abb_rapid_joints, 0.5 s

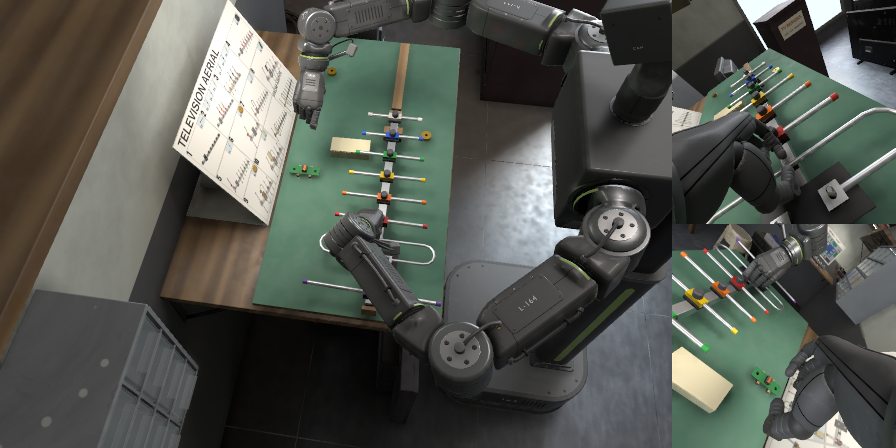R joints 89 30 -88 59 121 -72 -66, 617 -123 129, 3 0 -100, 1 100 0, 17, tips 14 19 91, 14 61 91, 5 37 63, -8 34 56, -18 33 50. L joints 80 49 -91 100 116 -62 -48, 446 119 53, -18 0 -98, 3 100 0, 3, tips 15 -28 91, 15 -51 92, 6 -38 53, -9 -36 47, -19 -35 42. Torso joints 721. Base. Camera 419 700 1122, 10 -49 -87, -99 -16 -2
T_ROB_R: MoveAbsJ [88.8,29.5,-88.2,58.6,121.1,-72.0,-66.3], vmax, fine, tool0;
T_ROB_R: g_MoveTo 17.1;
T_ROB_R: Set_thumb [13.8,18.9,90.6];
T_ROB_R: Set_index [14.1,60.5,91.2];
T_ROB_R: Set_middle [5.2,36.7,62.6];
T_ROB_R: Set_ring [-8.3,33.8,55.8];
T_ROB_R: Set_little [-18.0,32.9,50.2];
T_ROB_L: MoveAbsJ [79.6,49.2,-91.4,100.2,116.1,-61.6,-47.6], vmax, fine, tool0;
T_ROB_L: g_MoveTo 3.5;
T_ROB_L: Set_thumb [14.6,-28.1,90.6];
T_ROB_L: Set_index [14.9,-50.8,91.9];
T_ROB_L: Set_middle [5.7,-37.6,53.2];
T_ROB_L: Set_ring [-8.9,-36.0,46.7];
T_ROB_L: Set_little [-18.7,-35.0,42.5];
Set_torso [721.0];
Set_base [0.0,0.0,0.0];

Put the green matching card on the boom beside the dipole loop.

T_ROB_R: MoveAbsJ [83.4,19.5,-88.5,52.2,115.9,-61.8,-68.4], vmax, fine, tool0;
T_ROB_R: g_MoveTo 17.2;
T_ROB_R: Set_thumb [13.6,19.0,90.2];
T_ROB_R: Set_index [14.1,60.7,91.2];
T_ROB_R: Set_middle [5.2,37.2,62.3];
T_ROB_R: Set_ring [-8.4,34.4,55.5];
T_ROB_R: Set_little [-17.6,32.2,49.8];
T_ROB_L: MoveAbsJ [86.5,52.4,-88.0,103.3,119.5,-67.7,-42.8], vmax, fine, tool0;
T_ROB_L: g_MoveTo 3.3;
T_ROB_L: Set_thumb [14.6,-28.6,90.6];
T_ROB_L: Set_index [14.9,-51.0,91.0];
T_ROB_L: Set_middle [5.7,-36.9,61.3];
T_ROB_L: Set_ring [-8.8,-35.0,52.4];
T_ROB_L: Set_little [-18.2,-33.0,46.7];
